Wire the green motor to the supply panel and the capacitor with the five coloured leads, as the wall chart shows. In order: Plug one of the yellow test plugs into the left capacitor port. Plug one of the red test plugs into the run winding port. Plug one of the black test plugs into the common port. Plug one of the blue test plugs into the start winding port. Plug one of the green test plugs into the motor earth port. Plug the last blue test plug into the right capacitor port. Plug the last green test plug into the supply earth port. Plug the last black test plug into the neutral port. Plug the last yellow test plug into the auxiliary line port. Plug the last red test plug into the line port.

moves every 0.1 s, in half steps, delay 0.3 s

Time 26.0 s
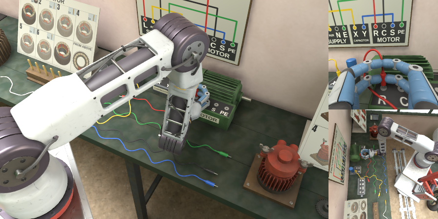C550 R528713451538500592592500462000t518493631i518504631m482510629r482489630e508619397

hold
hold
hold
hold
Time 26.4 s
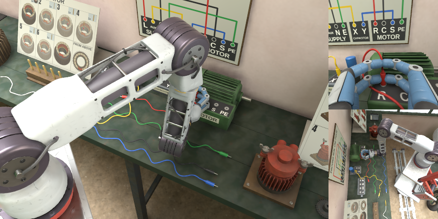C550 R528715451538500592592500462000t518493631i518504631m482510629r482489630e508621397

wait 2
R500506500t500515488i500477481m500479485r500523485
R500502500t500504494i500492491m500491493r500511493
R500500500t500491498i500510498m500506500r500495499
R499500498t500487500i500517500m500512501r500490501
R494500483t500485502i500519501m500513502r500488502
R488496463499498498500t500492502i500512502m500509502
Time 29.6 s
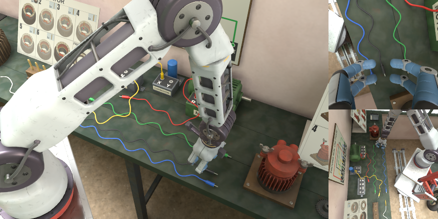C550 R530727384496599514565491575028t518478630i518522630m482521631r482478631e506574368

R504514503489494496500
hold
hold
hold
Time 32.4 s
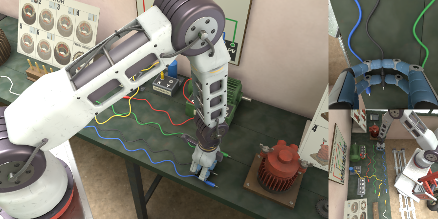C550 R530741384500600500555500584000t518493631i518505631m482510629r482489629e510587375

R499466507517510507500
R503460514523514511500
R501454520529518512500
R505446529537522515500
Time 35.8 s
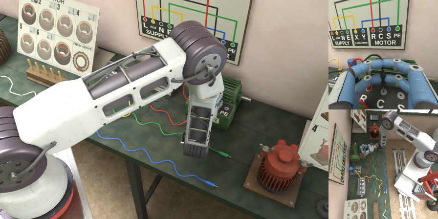C550 R536709446524500597597500476000t518493631i518505631m482510629r482489629e516615383

R499520498
R500522496
R498522496
R499520498
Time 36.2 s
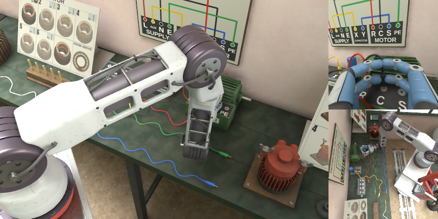C550 R537712447523500597597500477000t518493631i518505631m482510629r482489629e516619384

Rr500525483
hold
hold
hold
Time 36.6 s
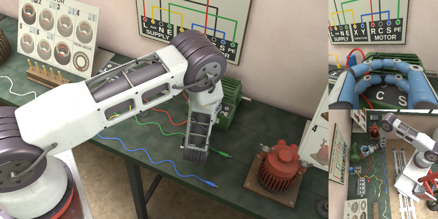C550 R537715446523500597597500477000t518493631i518505631m482509629r482489629e516621384

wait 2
R499506498t501515488i500477480m500479485r500522485
R499502498t501504494i500491491m500491494r500510494
R499500498t501490499i500510498m500506500r500495500
R498500496t500486500i500516499m500512501r500490501
R495498478t500485502i500518501m500513501r500489501
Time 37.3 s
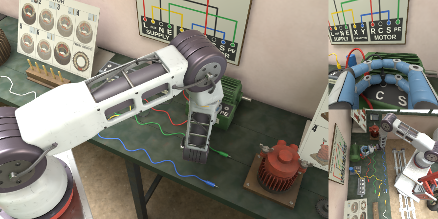C550 R537715446524500597597500476000t518493631i518505631m482510629r482489629e516620384

R492496457499500498500t500492501i500512501
R490494445491494496500i500504501m500503501r500497501
R490494440482488491500t500501500
R489492434471482488500m500499500
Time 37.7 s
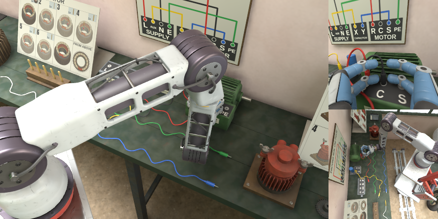C550 R536714444524500597597500476025t518479631i518520630m482521630r482480630e518620381

R489494425463476485500
R488496414457470481500
R490498404452466480500
R490500400448464477500
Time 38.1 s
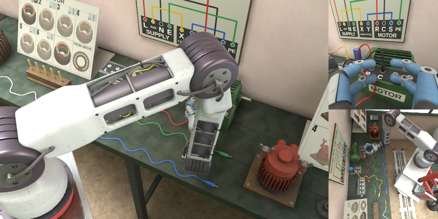C550 R533714431516513598599491486027t518478631i518522631m482522631r482478631e521609368

R492502399446464478500
R493506401446466478500
R494510404446466478500
R495514411446464478500
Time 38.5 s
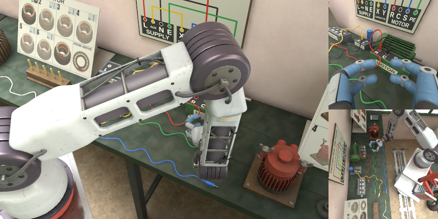C550 R530714411498544590596476513027t518479631i518522631m482522631r482478631e520591352

R498518416446464478500
R499520422446466478500
R501524430445466476500
R502528441445466476500
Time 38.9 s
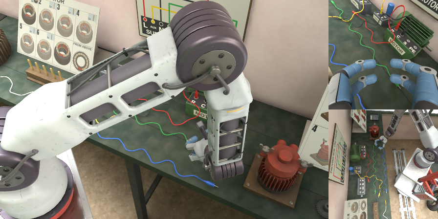C550 R528717392488574567585473545027t518479631i518522631m482522631r482478631e514578348

R501532453446466478500
R503528470455472482500
R503524483463478485500
R504524489470482486500
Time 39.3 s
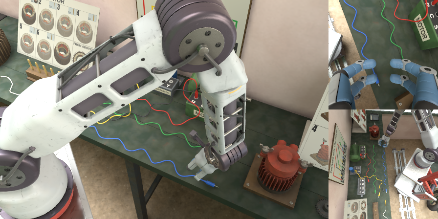C550 R528723377490594533568482571027t518479631i518522631m482522631r482478631e510573353

R503524496477486489500
R503522501480488492500
R504520503485490492500
R501512502491494496500
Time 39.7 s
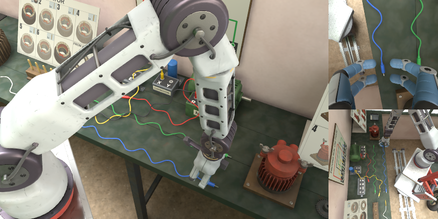C550 R529728372497600509554495584027t518479631i518522631m482522631r482478631e509575362

hold
hold
hold
hold
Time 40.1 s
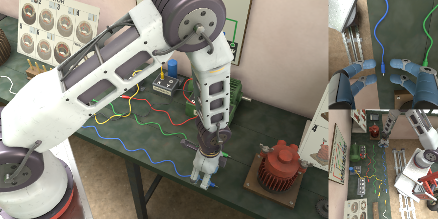C550 R529731372500600500550500587027t518479631i518522631m482522631r482478631e509577366

R499526498500498500500t500501500i500498500m500498500r500503500
R499552498500496500500t500504500i500495500m500495500r500505500
R499562498500496500500i500495500r500505500
R500548500t500504500i500495500m500495500r500505500
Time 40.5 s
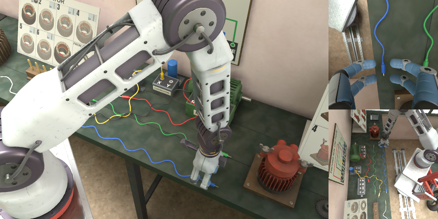C550 R529732372500600500549500587027t518479631i518522631m482522631r482478631e509578366

R500528500t500503500i500495500m500495500r500505500
Rt500503500i500495500m500495500r500505500
Rt500503500i500495500m500495500r500505500
Rt500503500i500495500m500495500r500505500
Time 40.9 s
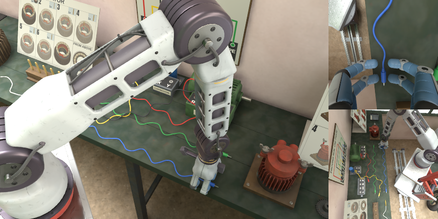C550 R529742372500600500548500588017t518483631i518516631m482517631r482484631e514587368

Rt500504500i500495500m500499500r500501500
Rt500504500i500495500
Rt500504500i500495500m500501500
Rt500504500i500495500
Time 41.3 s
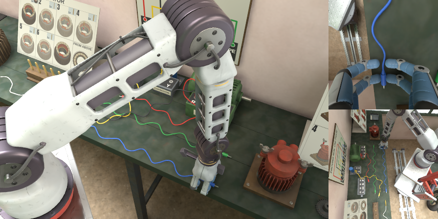C550 R529743372500600500548500588008t518487631i518511631m482512631r482488631e514587368

Rt500504500i500495500
Rt500505500i500494500
Ri500497499
Rt500506495i500489493m500489494r500510494
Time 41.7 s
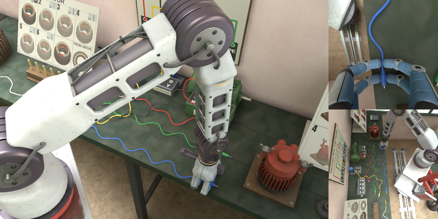C550 R529743372500600500548500588000t518490631i518507631m482513631r482488631e514587368

Rt500513489i500480484m500479487r500520487
R500496500t500518485i500473477m500474480r500526480
R500478500t500517487m500475482r500525482
R501456506i500475480m500476483
